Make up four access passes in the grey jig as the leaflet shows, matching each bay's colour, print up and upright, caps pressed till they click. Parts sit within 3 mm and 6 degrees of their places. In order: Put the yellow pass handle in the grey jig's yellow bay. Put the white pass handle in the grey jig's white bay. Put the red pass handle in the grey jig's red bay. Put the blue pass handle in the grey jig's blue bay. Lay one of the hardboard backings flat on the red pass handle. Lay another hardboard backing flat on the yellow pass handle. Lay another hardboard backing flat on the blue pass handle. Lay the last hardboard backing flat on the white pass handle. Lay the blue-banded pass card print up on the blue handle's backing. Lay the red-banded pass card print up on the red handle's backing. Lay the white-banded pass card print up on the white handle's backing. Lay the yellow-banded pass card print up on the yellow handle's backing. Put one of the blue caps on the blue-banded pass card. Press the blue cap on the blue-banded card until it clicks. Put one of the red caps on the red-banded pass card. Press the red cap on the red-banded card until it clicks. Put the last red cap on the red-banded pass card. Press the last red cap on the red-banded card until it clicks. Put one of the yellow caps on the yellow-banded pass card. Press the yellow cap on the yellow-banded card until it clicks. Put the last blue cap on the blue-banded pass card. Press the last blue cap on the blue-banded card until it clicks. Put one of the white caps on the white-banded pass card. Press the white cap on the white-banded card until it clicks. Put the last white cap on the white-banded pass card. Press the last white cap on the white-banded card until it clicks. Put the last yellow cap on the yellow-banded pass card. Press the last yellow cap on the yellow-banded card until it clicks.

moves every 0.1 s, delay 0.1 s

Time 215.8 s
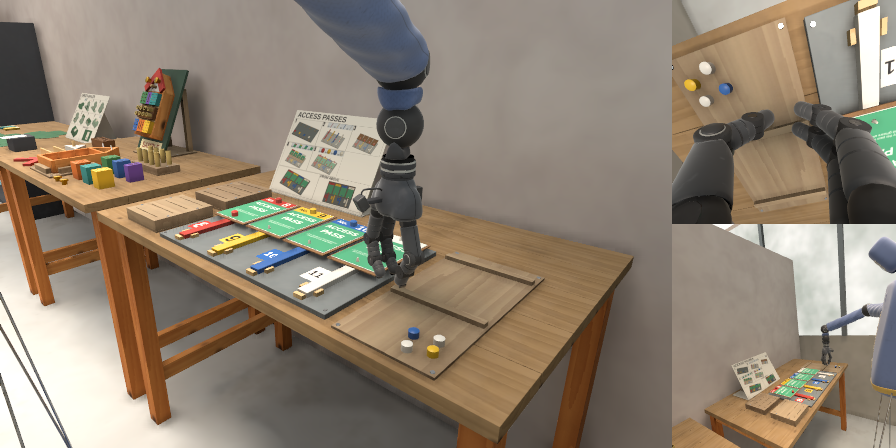C521 R528596437500600500457500590024t500476677i515522678m485522678e480468350

R516507454e490506475
R513510461500501500500e492507481
R509509472e495506489
R506506482e498502494
R502502491e500501499
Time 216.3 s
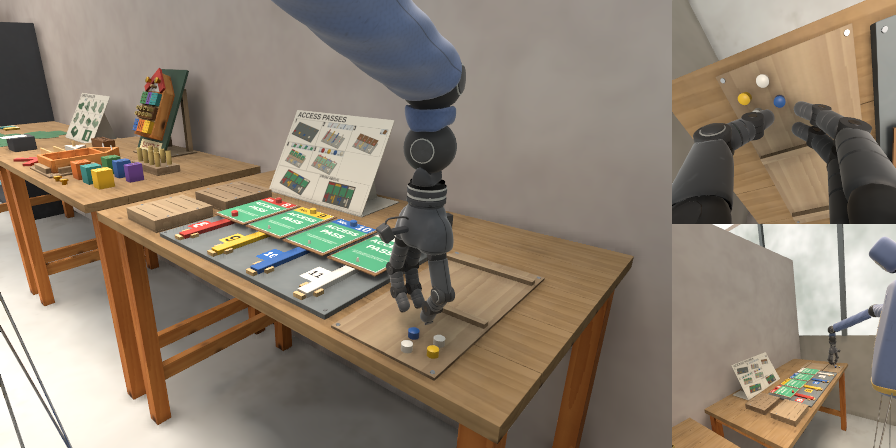C521 R535601419500600500459500591024t500476677i515522678m485522678e476470340

R499499498e501501501
Re502501502
hold
hold
hold
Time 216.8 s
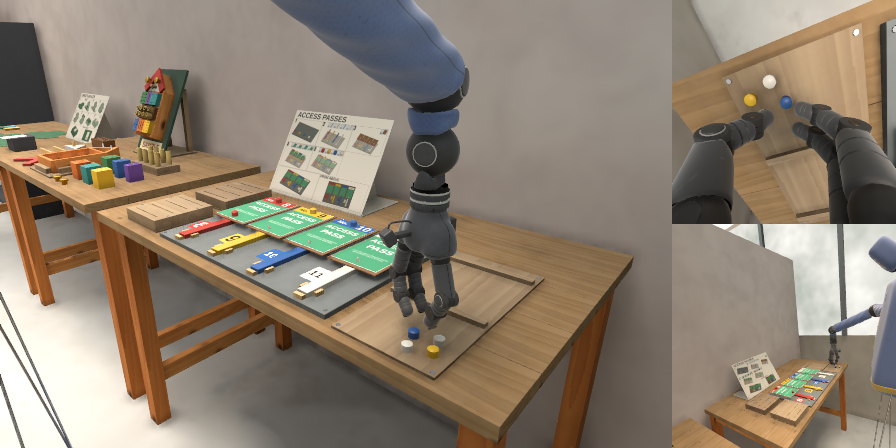C521 R536602418500600500459500591024t500476677i515522678m485522678e475470339

hold
R497500499500503500500
R495503498500506500500
R493505498500509500500
R492506498500510500500
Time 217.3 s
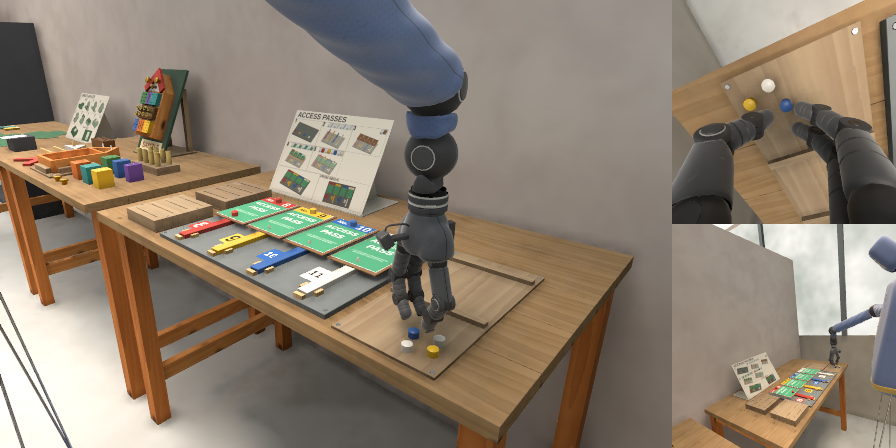C521 R534603417500600500464500593024t500476677i515522678m485522678e475471339

R493508498500507500500
R495509499500504499500t500504500i500495500m500496500
R497509499t500505500m500495500
R499508499t500505500i500495500m500495500
R499504500t500505500i500494500m500495500
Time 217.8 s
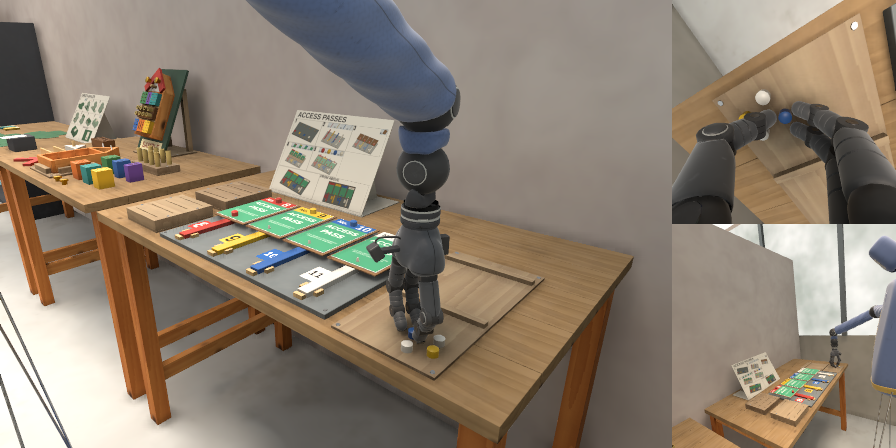C521 R532608417500600500474500596017t500479677i515518678m485519678e475473338

Rt500505500i500495500m500495500
Rt500505500i500495500m500495500
Rt500502500i500495500m500495500
Rt500502499i500499499m500499499
Rt500505498i500497498m500497498
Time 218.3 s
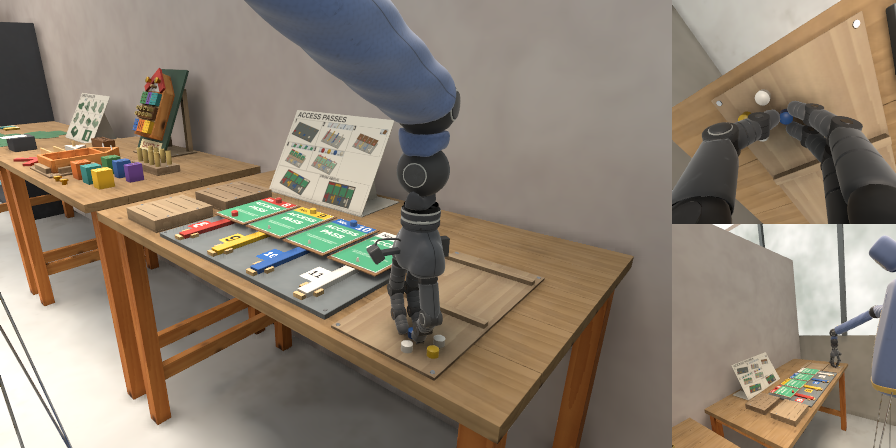C521 R533609417500600500474500596008t500483677i515514679m485514679e475473339

Rt500508497i500495498m500496498
Rt500508497i500494498m500495498
hold
hold
R498492500m500495498
